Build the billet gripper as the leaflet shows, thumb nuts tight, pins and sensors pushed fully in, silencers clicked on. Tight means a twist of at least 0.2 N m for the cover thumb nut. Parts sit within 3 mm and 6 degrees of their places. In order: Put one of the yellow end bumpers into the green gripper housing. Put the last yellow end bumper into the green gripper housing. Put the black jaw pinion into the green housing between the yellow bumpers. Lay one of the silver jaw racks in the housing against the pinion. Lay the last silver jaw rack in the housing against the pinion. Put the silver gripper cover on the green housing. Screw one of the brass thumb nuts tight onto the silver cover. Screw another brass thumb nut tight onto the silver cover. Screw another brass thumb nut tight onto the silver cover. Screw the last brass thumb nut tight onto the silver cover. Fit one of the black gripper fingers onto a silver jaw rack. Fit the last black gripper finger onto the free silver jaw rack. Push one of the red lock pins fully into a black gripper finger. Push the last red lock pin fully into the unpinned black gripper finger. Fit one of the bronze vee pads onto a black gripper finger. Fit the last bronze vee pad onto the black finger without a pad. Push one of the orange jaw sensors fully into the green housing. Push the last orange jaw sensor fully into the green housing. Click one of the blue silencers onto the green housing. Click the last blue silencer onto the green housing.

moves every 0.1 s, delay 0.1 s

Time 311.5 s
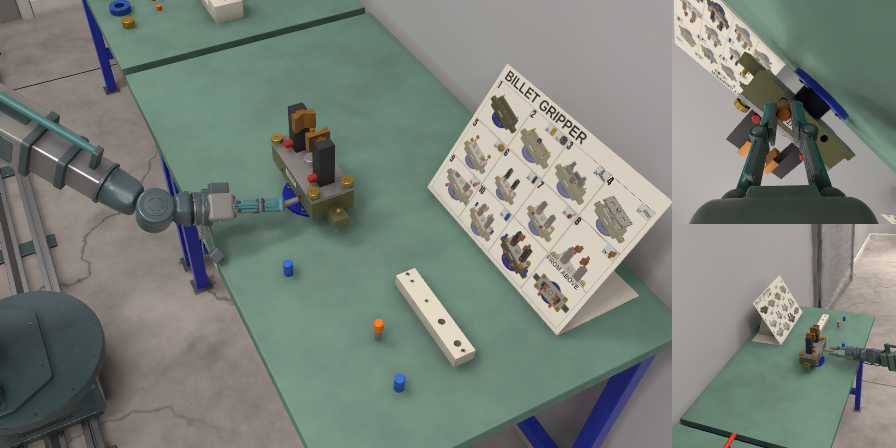C546 R471743494595519525469571564016e395722487

R506500503
R506499503
R507500503
R508501503
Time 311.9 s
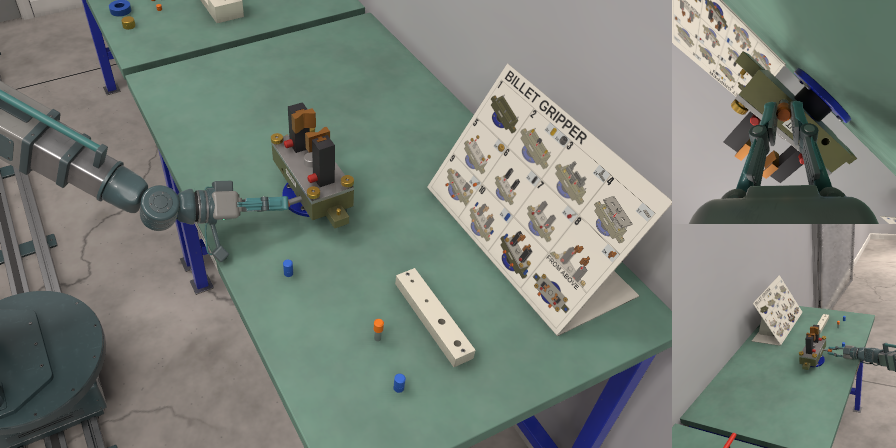C546 R473743495595520525469571563016e397722488

R507501503
R506500503
R506500503
R506500503
